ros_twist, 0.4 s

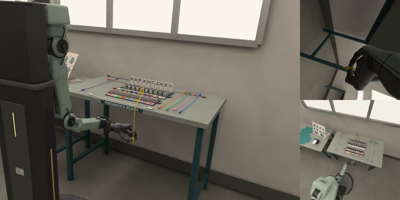R 483 -282 631, -34 -86 -38, 92 -39 6, 0, tips 22 43 127, 26 67 130, 8 53 77, -13 50 70. Base. Camera -875 -831 1400, 90 30 -31, 34 -94 7

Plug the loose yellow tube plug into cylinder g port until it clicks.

twist: {linear: {x: -0.075, y: 0.018, z: 0.059}, angular: {x: -0.05, y: -0.02, z: -0.04}}
gripper: {position: 0.000}
thumb: {thumb_x: 0.000, thumb_y: 0.000, thumb_z: 0.000}
index: {index_x: 0.000, index_y: 0.000, index_z: 0.000}
middle: {middle_x: 0.000, middle_y: 0.000, middle_z: 0.000}
ring: {ring_x: 0.000, ring_y: 0.002, ring_z: -0.004}
cmd_vel: {linear: {x: 0.000, y: 0.000}, angular: {z: 0.000}}
